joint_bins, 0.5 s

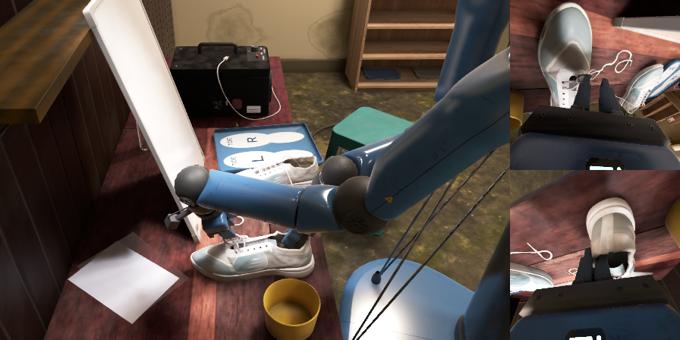R joints -44 -7 97 -15 -70 40, 394 14 57, 42 6 -91, -12 99 1, 8. L joints -8 23 64 27 -92 -152, 534 52 89, -15 -43 -89, 37 -86 36, 19. Torso joints 497. Base. Camera 293 772 825, 19 -78 -60, -97 -25 1

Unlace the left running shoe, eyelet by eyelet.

128 128 128 128 128 128 0 131 108 175 129 103 138 53 128 128 128 128
